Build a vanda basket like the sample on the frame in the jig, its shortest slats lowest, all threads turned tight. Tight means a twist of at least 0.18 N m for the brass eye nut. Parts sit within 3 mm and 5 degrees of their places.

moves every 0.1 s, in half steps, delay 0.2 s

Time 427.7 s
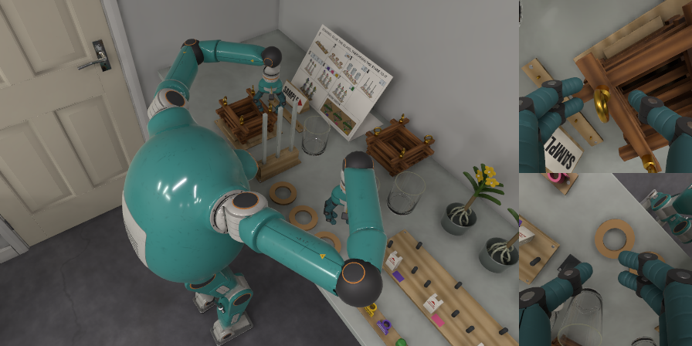C551 R556745408500600500403500524025t500478646i512521647m488520646e545688334 L508765546500600500400500493046t500532645i512469646m488469646e438717568

L499496501500398500500
L499494501500396500500
L500494500501394501500
L500496500501394501500
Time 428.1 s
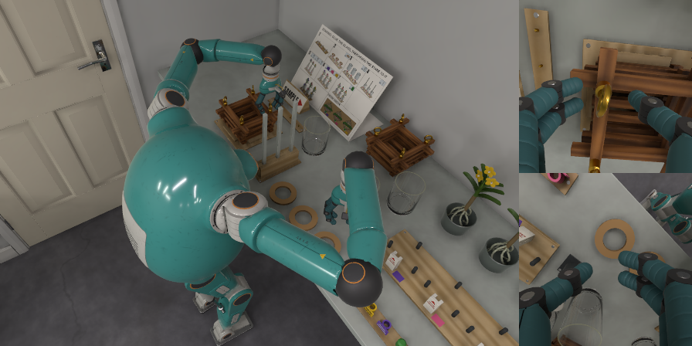C551 R556745408500600500403500524025t500478646i512521647m488520646e545688334 L508764547500600500431500428046t500532645i512469646m488469646e437717568

L501496499500394500500
L500496497500394500500
L499496496500396500500
L499496496501396501500
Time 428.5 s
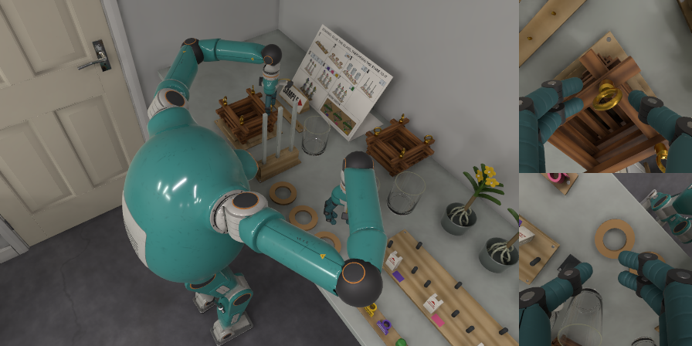C551 R556745408500600500403500524025t500478646i512521647m488520646e545688334 L508763546500600500503500400046t500532645i512469646m488469646e438716568

L501496496501394501500e503490500
L501496496500394500500
L503494497500394500500
L503496497500398500500
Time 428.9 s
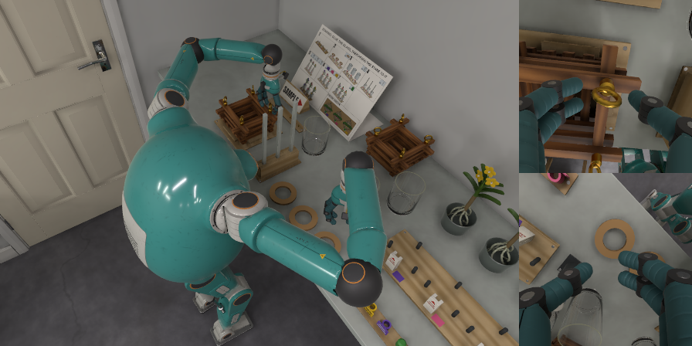C551 R557745408500600500403500524025t500478646i512521647m488520646e545688334 L508762545500600500573500431046t500532645i512469646m488469646e438715568

L503498497501416501500
L501498499501440501500
L501498499500468500500
hold
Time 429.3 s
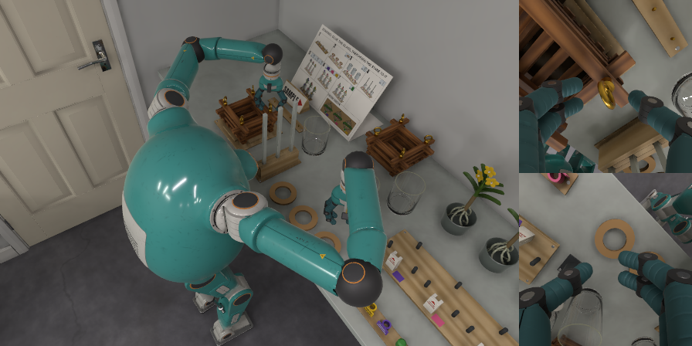C551 R557745408500600500403500524025t500478646i512521647m488520646e545688334 L509761545500600500599500490046t500532645i512469646m488469646e439715568

hold
L499500501500500500500
Lt500491500i500509500
L500500500t500483499i500513499
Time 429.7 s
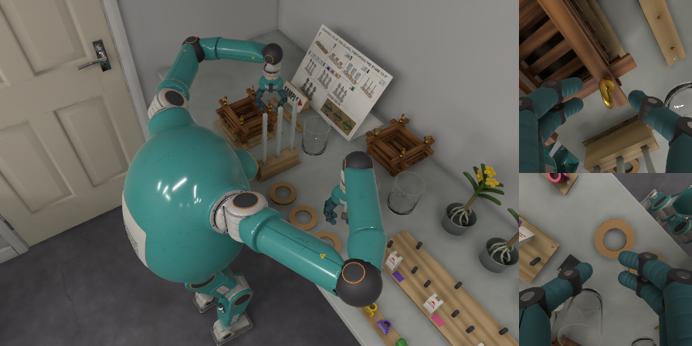C551 R556745408500600500403500524025t500478646i512521647m488520646e545688334 L509761545500600500600500492046t500532645i512469646m488469646e439715568

Lt500482498i500516497
Lt500482496i500515496
Lt500482495i500515496
Lt500482495i500513497
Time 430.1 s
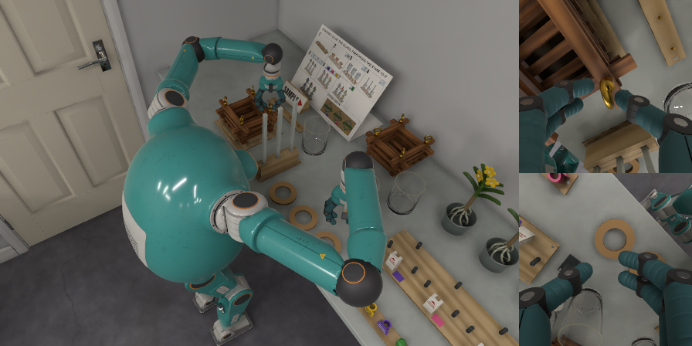C551 R556745408500600500403500524025t500478646i512521647m488520646e545688334 L509761545500600500600500492019t500514644i512485644m488469646e439715568

Lt500483495i500513496
Lt500484494i500513495
Lt500483493i500514494
Lt500482491i500515493
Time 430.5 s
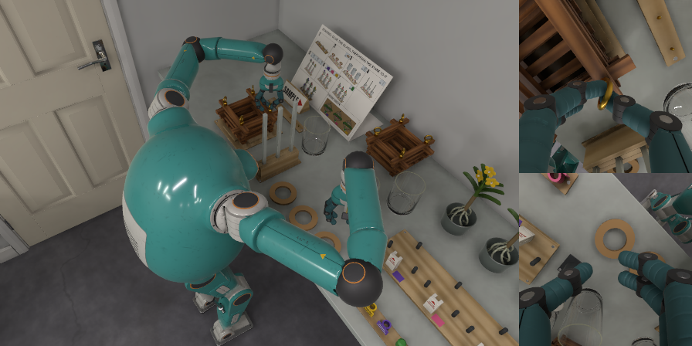C551 R557745408500600500403500524025t500478646i512521647m488520646e545688334 L509761545500600500600500492003t500502643i512494642m488469646e439715568

Lt500482490i500516492
Lt500482488i500512494
Li500509495
L494502503501504501500i500508496
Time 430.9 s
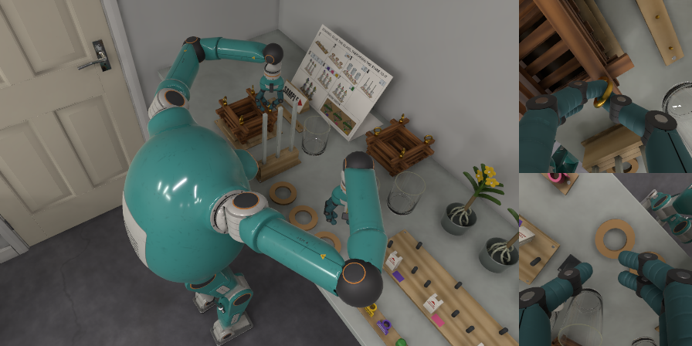C551 R557745408500600500403500524025t500478646i512521647m488520646e545688334 L510761545501600500600499491001t500501643i512495643m488469646e439715568

L494502503501522501500
L491500503500544500500
L490500504500572500500
L491502506499596501500
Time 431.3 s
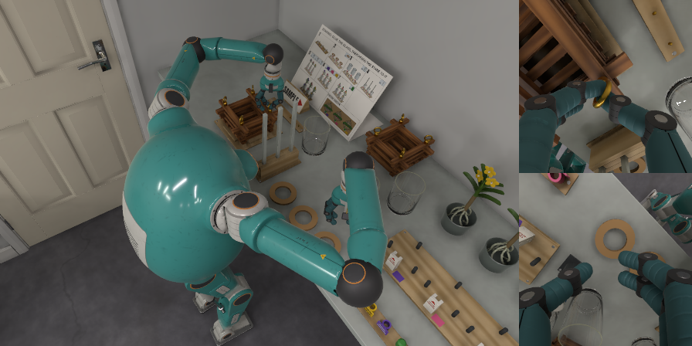C551 R557746408500600500403500524025t500478646i512521647m488520646e545688334 L510761545501600500597499475001t500500642i512493643m488469646e439715568

L491502506500606503500
L491502506500606500500
L494502508500608500500
L496500510500608500500
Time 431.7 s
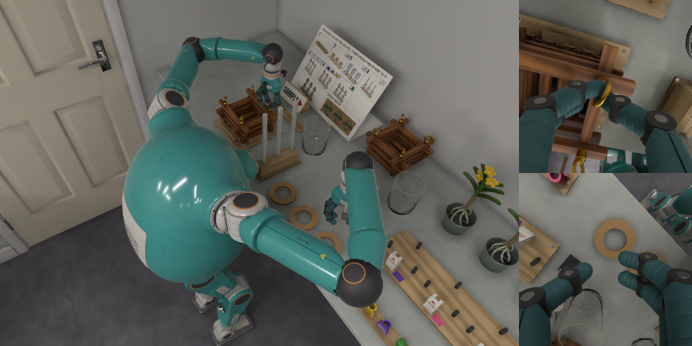C551 R557745408500600500403500524025t500478646i512521647m488520646e545688334 L509761545500600500554499416001t500499642i512493643m488469646e438715568

L497500511500606500500
L499500510500606500500
L501502510500606500500
L504502510500606500500
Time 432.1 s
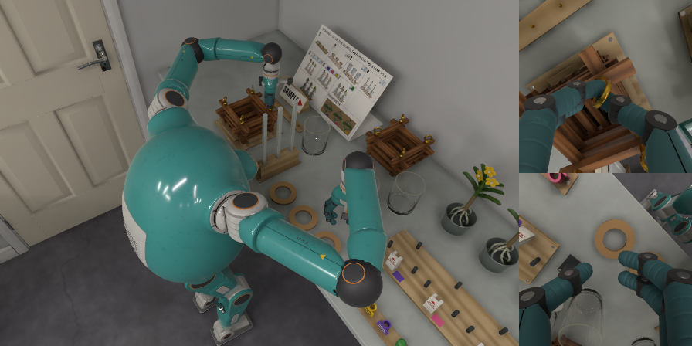C551 R556745408500600500403500524025t500478646i512521647m488520646e545688334 L508761546500600500478500402001t500499642i512493643m488469646e438716568

L506500509499608499500
L507500507499608499500
L507500504499606499500
L507500501501604499500
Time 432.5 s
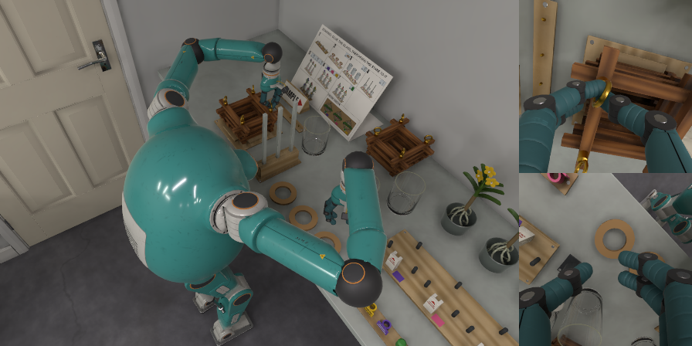C551 R556745408500600500403500523025t500478646i512521647m488520646e545688334 L508761547500600499415499447001t500499642i512493643m488469646e438716568

L508500500501586499500
L508500500499562499500
L507500499499534499500
hold
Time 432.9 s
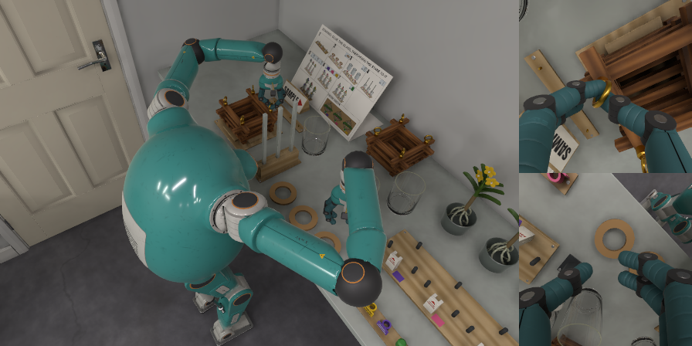C551 R556745408500600500403501524025t500478646i512521647m488520646e545688334 L509761548500600500400500507001t500499642i512493643m488469646e439717568

hold
Lt500498498i500491504
Lt500513501i500486503
Lt500510499i500486503
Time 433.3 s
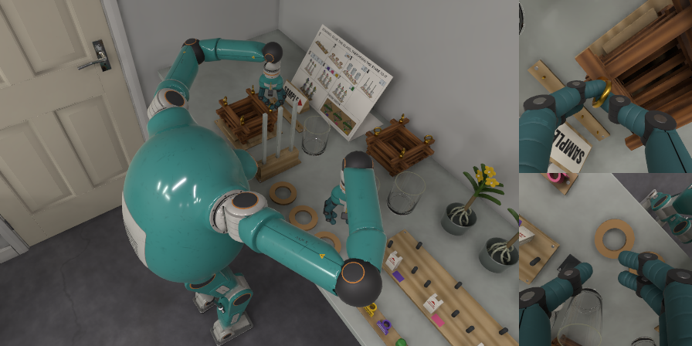C551 R556745408500600500403501524025t500478646i512521647m488520646e545688334 L509761547500600500401500512002t500499642i512492643m488469646e439717568

L504498499t500509497i500487501
Lt500516501i500487500
Lt500520504i500490500
Lt500519504
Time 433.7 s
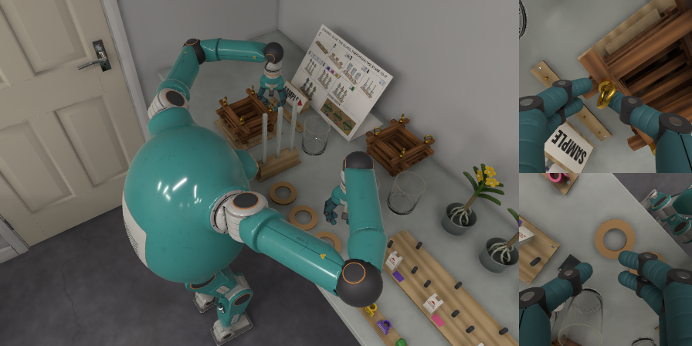C551 R557745408500600500403500524025t500478646i512521647m488520646e545688334 L510761547500600500401500512023t500513641i512475646m488469646e439717568

hold
Lt500505501
hold
hold
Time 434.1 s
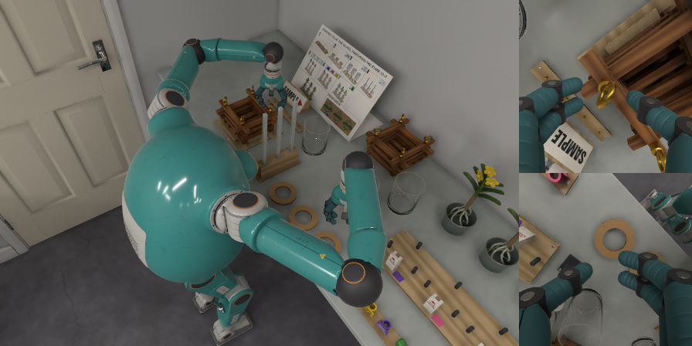C551 R556745408500600500403500524025t500478646i512521647m488520646e545688334 L510761547500600500401500512045t500531645i512469646m488469646e439717568

L499500501500478500500t500501500
L499500501500450500500
L497500500500422500500e497492500
L496500499500402500500
L496500499500392500500
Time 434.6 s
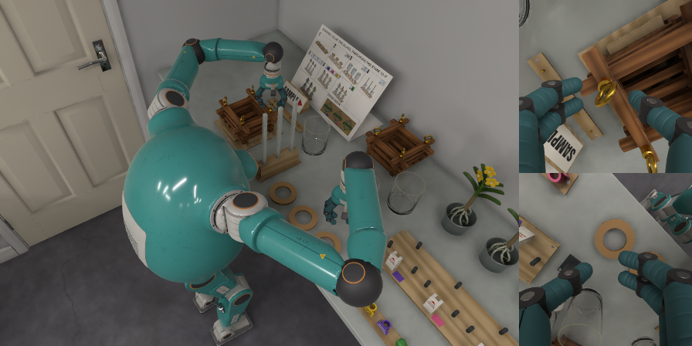C551 R556745408500600500403500524025t500478646i512521647m488520646e545688334 L509761547500600500401500487046t500532645i512469646m488469646e439716568

L496502499501390501500
L497500497501390501500
L499500496500390500500
L499500496500388500500
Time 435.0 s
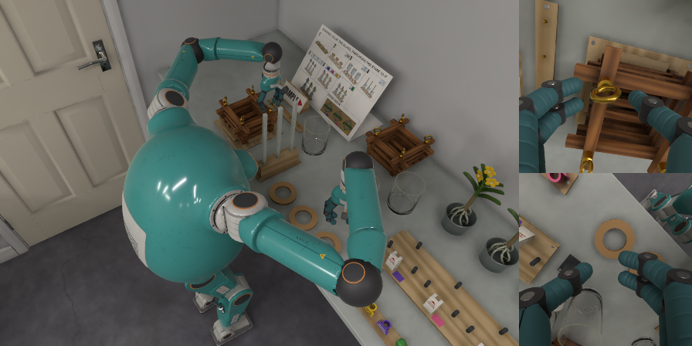C551 R556745408500600500403500524025t500478646i512521647m488520646e545688334 L508761547500600500440500420046t500532645i512469646m488469646e438716568

L497500497500388500500
L499500496500390500500
L501500496500390500500
L501500496501390501500
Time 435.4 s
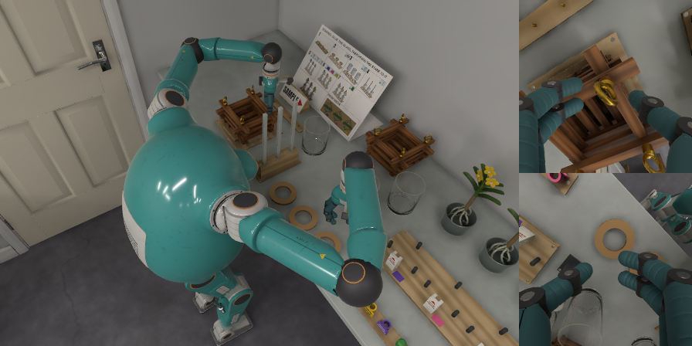C551 R556745408500600500403500524025t500478646i512521647m488520646e545688334 L508761546500600500519500402046t500532645i512469646m488469646e438716568

L501500496501390501500e503492500
L503500497500388500500
L503498497500388500500
L504500499500390500500
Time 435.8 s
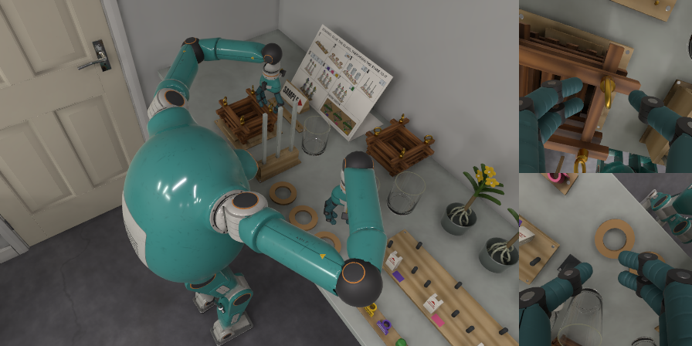C551 R557745408500600500403500524025t500478646i512521647m488520646e545688334 L508761545500600500585500448046t500532645i512469646m488469646e438715568

L504500499501390501500
L504500499501390501500
L504500501500388500500
L504500501500388500500
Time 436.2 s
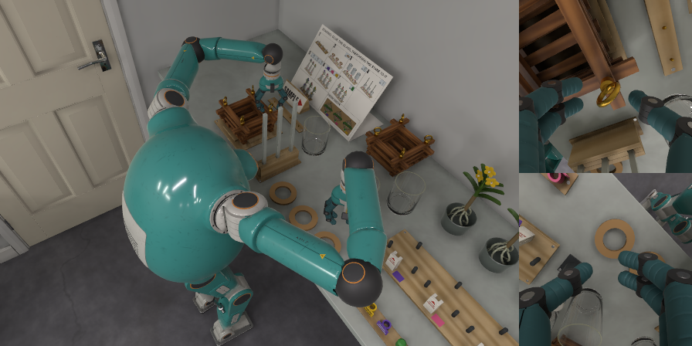C551 R556745408500600500403500524025t500478646i512521647m488520646e545688334 L509761545500600500596500527046t500532645i512469646m488469646e440715568

L503500503501390501500
L503500503501390501500
L503500503500390500500
L501500504500390500500
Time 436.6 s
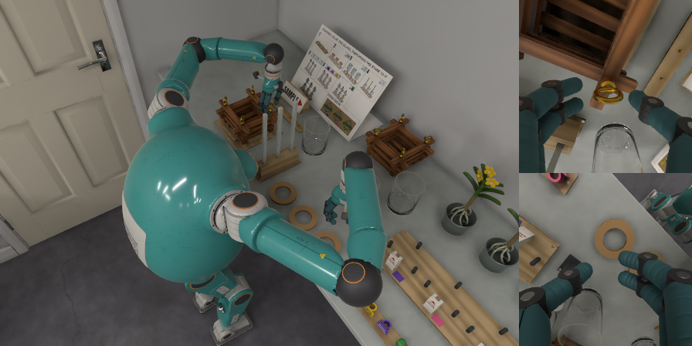C551 R556745408500600500403500524025t500478646i512521647m488520646e545688334 L510761545500600500545500589046t500532645i512469646m488469646e440715568

L500500506500392500500e499492501
L499500504501412501500
L500500503500436500500
L501500501500466500500
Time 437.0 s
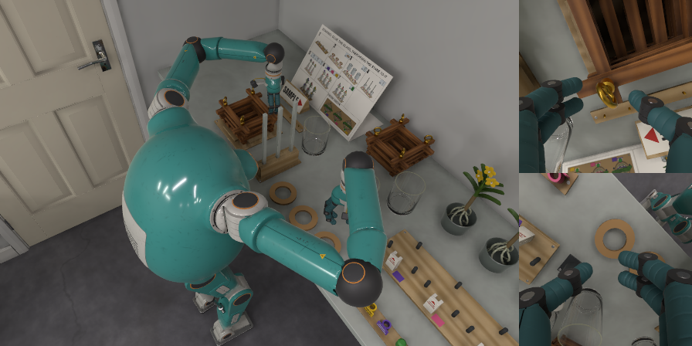C551 R556746408500600500403500524025t500478646i512521647m488520646e545688334 L510761546500600500467500594046t500532645i512469646m488469646e440714568

L500500500
hold
hold
Lt500490500i500510500
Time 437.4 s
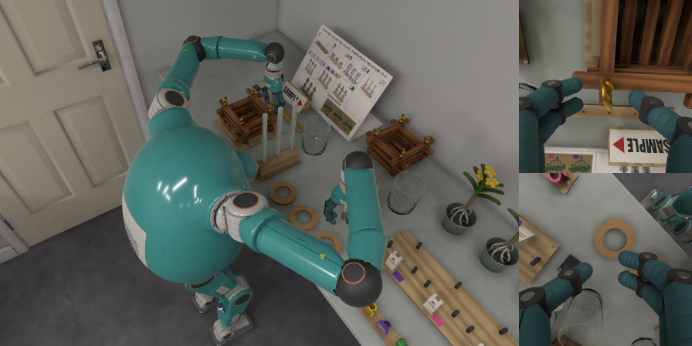C551 R556745408500600500403500524025t500478646i512521647m488520646e545688334 L510761546500600500448500585046t500532645i512469646m488469646e440714568

Lt500483499i500513499
Lt500482498i500516497
Lt500482497i500516496
Lt500482495i500515496
